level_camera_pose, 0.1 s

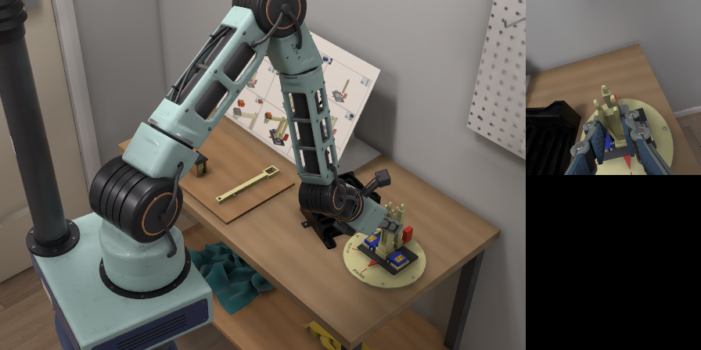R 260 1102 1159, 54 69 48, 65 1 -76, 21. Base. Camera 1211, 0 64 77, 100 0 0
R565776540554569548565501424021 B500500500

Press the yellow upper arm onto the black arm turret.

R565777540554569548565501424000
